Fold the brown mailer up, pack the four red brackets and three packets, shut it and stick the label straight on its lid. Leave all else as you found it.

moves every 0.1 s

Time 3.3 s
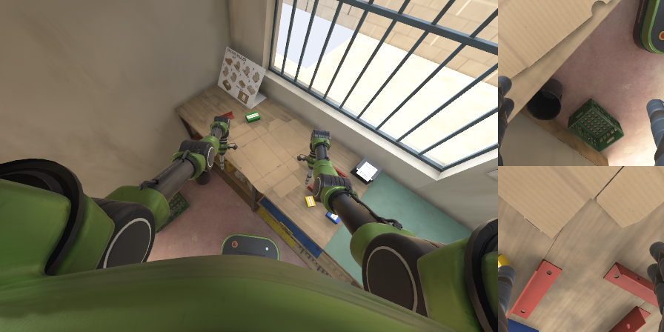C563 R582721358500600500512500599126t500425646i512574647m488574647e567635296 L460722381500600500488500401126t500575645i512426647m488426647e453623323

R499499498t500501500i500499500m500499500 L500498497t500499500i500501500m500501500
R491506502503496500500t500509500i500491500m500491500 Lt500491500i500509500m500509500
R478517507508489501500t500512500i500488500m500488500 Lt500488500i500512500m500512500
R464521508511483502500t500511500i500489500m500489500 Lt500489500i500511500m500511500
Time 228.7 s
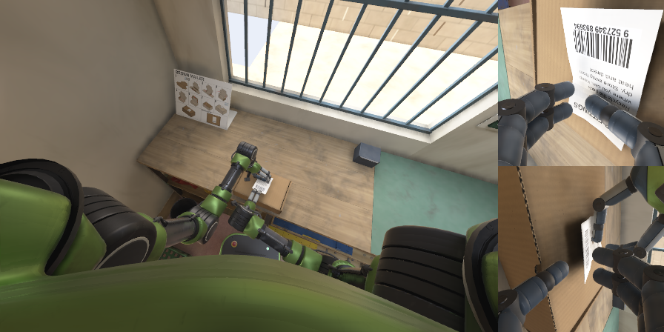C562 R507701315536551578520414547023t500479646i512519646m488519647e563656234 L520706338564571472435570529011t500513644i512485647m488485646e455654273

hold
hold
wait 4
R500501502
hold
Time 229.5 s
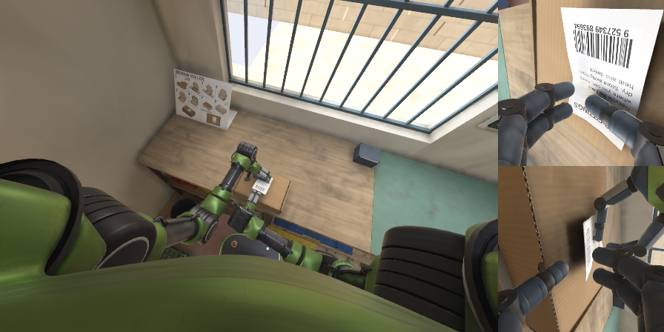C562 R506701314536551578520414547023t500479646i512519646m488519647e564656234 L520706338564571472435570529011t500513644i512485647m488485646e455654273

hold
hold
R513497495497500501500
R527494490495500503500 L499511498
R538493486493500504500 L500510498
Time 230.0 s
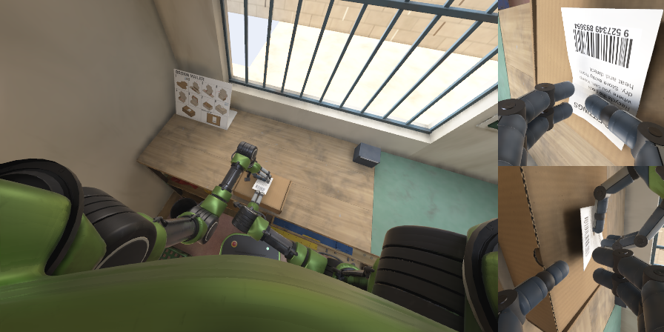C562 R512700311535555576522416550023t500479646i512519646m488519647e567655232 L520706338564571472435570529011t500513644i512485647m488485646e455654273

R541494487492500504500 L500509498
R542497491492500504500 L500508498
R542501497491500503500 L499508498
R542504500491500503500 L499508499
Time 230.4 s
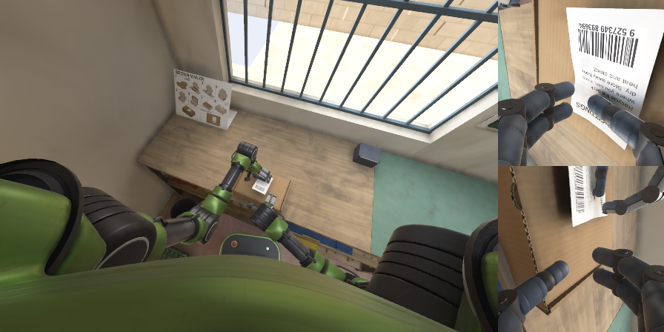C562 R526700309532564570525423558023t500479646i512519646m488519647e574652221 L520705338564571472435570529013t500515645i512485647m488485646e455654273

R539507502492500503500 L498508499
R528511501494501503500 L498507499
R516515501 L498507499
R506517501 L498506500
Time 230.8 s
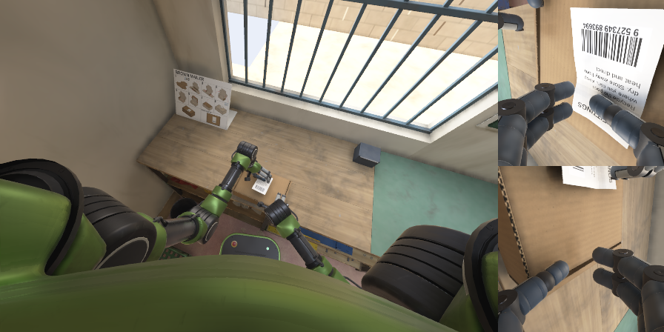C562 R535704309530569566528428563023t500479646i512519646m488519647e573651213 L520705338564571472435570529015t500517645i512485647m488485646e455654273

R501517501 L496506499t500531504
R499512501 L488507493
L478508485
L473509475t500528503
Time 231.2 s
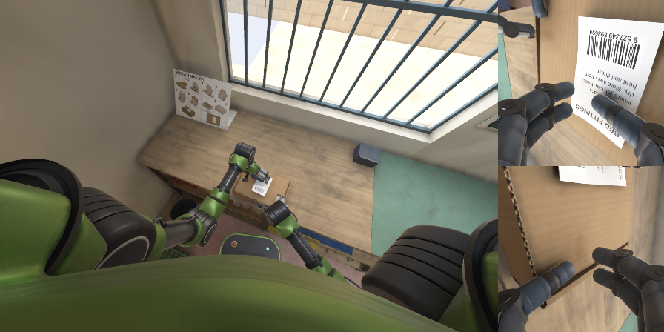C562 R535707308530569565528428563017t500485643i512519646m488519647e573651213 L517705336565571472435570529017t500519646i512485647m488485646e453654271

Rt500493502 L474509468499501501500t500527503
Rt500491503 L480509465t500526503
Rt500490503 L489509464t500525503
Rt500489504 L504509468t500524503
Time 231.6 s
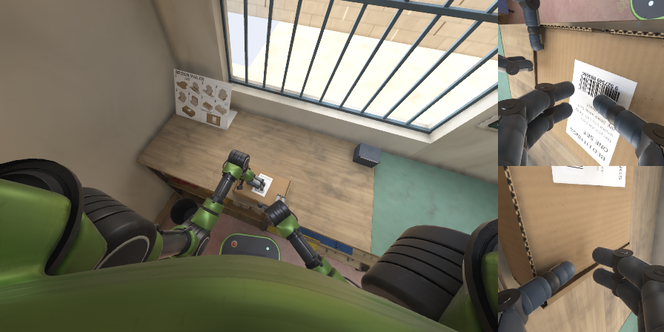C562 R535707308530570565528428564017t500486643i512519646m488519647e573651213 L511705326564572473435570530019t500521647i512485647m488485646e448656261

R500504502t500488504 L518509475t500522503
Rt500487504 L525509490t500521503
Rt500485504 L527509505t500519503
R500504502500500500500t500484504 L525509520t500518503
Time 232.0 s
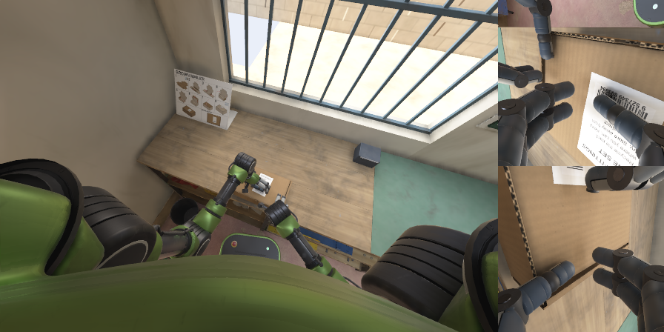C562 R536706309530569566528428563017t500485644i512519646m488519647e573651213 L519705324563572472434569530019t500521646i512485647m488485646e449656261

Rt500483504 L522508529t500518504
Rt500482504 L519507534t500518504
Rt500481504 L516507535t500518504
Rt500481504 L508506534t500518504
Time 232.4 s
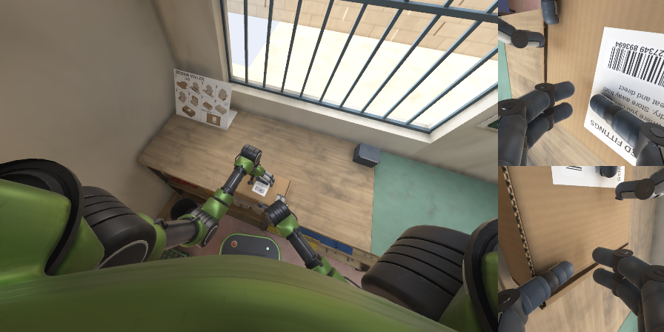C562 R535706309530569566528428563018t500484644i512519646m488519647e573651213 L524705334564571471435570529015t500517646i512485647m488485646e455654271

Rt500480504 L498506531
Rt500479504 L485506527
L476506520t500519504
Rt500478504 L478506513
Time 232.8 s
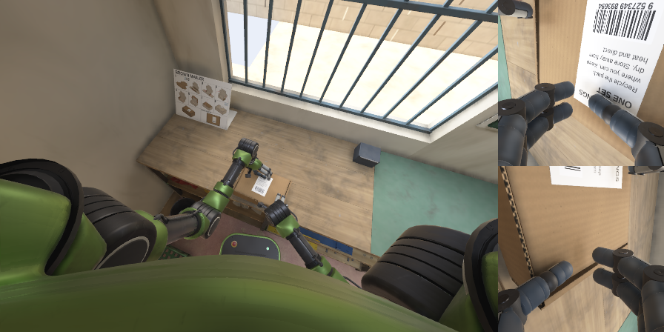C562 R535706309530569566528428563019t500483644i512519646m488519647e572651213 L520705343564571471435570529014t500516646i512485647m488485646e457653277

hold
Rt500477504 L493506502
Lt500520503
Rt500476504
Rt500476505 Lt500520503
